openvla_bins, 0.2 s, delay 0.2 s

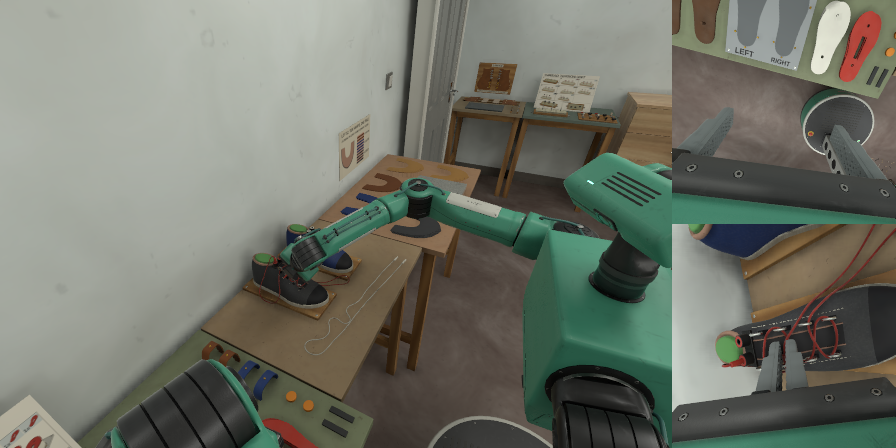R -140 145 1074, -33 33 88, 71 70 0, 5. L -94 315 344, 2 84 54, 41 -50 76, 110. Base. Camera 817, -2 -84 -54

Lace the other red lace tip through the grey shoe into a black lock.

127 129 129 109 111 128 0 128 128 128 128 128 128 255 128 128 128
